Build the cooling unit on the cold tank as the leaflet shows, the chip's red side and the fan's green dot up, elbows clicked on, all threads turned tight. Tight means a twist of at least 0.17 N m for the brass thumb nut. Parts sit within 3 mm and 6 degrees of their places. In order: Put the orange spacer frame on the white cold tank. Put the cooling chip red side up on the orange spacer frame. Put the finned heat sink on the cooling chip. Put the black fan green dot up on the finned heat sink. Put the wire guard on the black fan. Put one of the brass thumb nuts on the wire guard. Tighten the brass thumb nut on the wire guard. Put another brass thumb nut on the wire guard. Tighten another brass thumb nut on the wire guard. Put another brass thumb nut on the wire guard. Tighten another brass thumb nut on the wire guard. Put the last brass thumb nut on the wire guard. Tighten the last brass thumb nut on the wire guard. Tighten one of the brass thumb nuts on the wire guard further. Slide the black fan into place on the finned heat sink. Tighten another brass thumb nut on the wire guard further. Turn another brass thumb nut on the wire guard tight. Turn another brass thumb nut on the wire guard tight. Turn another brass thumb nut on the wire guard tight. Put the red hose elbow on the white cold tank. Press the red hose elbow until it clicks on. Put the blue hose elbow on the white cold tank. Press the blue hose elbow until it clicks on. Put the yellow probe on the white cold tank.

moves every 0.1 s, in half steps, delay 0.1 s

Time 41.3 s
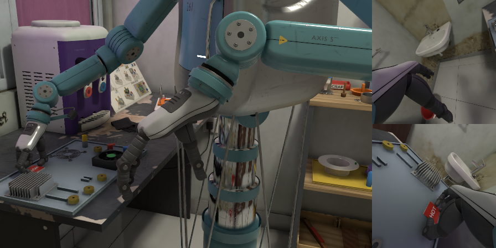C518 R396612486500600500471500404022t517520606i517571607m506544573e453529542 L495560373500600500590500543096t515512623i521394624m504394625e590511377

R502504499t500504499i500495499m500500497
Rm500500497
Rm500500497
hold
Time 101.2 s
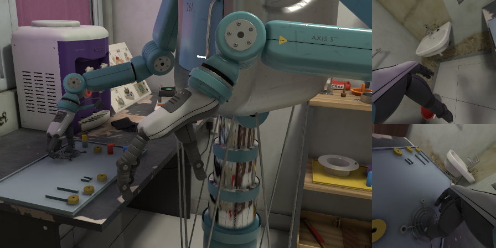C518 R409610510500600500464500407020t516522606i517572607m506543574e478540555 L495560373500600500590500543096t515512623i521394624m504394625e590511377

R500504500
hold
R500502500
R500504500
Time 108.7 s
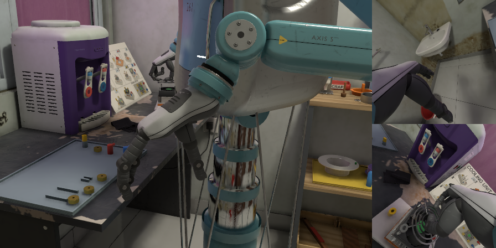C518 R476578637500600500400500497010t518529607i518563608m506545563e539516583 L495560373500600500590500543096t515512623i521394624m504394625e590511377

R501504502
hold
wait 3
R502502499498502497500t499504498
R503504501497502495500
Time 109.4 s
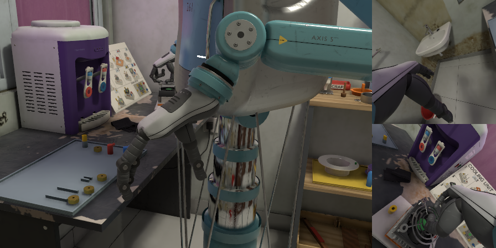C518 R476579638500600501400500497010t518529607i518563608m506545563e538516583 L495560373500600500590500543096t515512623i521394624m504394625e590511377

R501508502
R500512500
R500512500
R500510500
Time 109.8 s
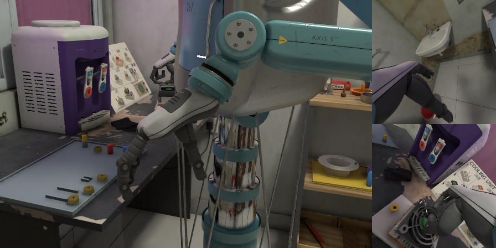C518 R477581638502600499400502498010t517529607i518563608m506545563e537516584 L495560373500600500590500543096t515512623i521394624m504394625e590511377

R500510500
R500510500
R500510500
R500510500
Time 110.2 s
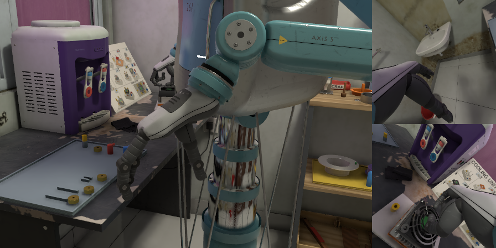C518 R477583637502600499400502498010t517529607i518563608m506545563e536517584 L495560373500600500590500543096t515512623i521394624m504394625e590511377

R500510500
R500510500t499503498i501495498
R500506500t499501499i501496499m500499501
R500504500m500499503
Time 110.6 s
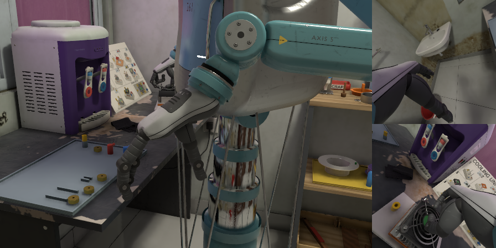C518 R477585637502600499400502498010t517529607i518563608m506545563e535518583 L495560373500600500590500543096t515512623i521394624m504394625e590511377

hold
Rm500499503
hold
Rt499502498m500500501
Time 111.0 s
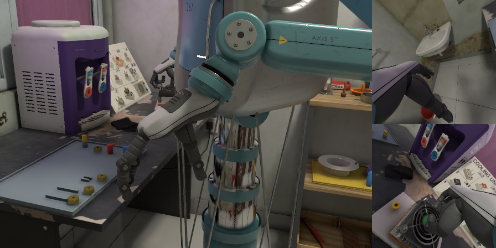C518 R477585638502600499400502498009t517529607i518563608m506544567e535518583 L495560373500600500590500543096t515512623i521394624m504394625e590511377

Rt499503498i500496498
Rt500501499i500498499
Rt500500501i501500500
Rt500499500i500501500
Rt500498500i500502500
Rt499497500i499503500
Rt500496500i500504500
Rt499495500i499508501m500499503
